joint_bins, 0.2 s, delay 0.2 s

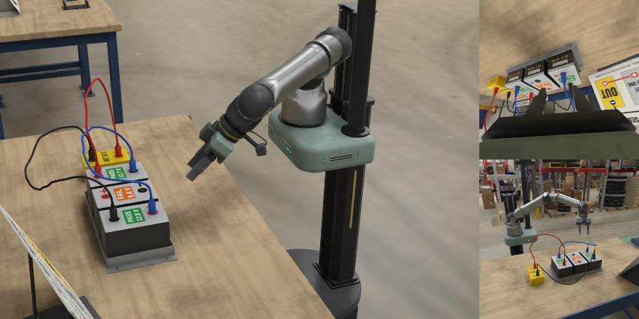R joints -81 57 -58 63 10 59 64, 553 481 1059, 61 -22 -76, 34 94 0, 50. Torso joints 520. Base. Camera 939 1844 1824, -31 -83 -46, -94 34 0

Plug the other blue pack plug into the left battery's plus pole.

127 127 128 129 128 129 128 117 128 128 128 128
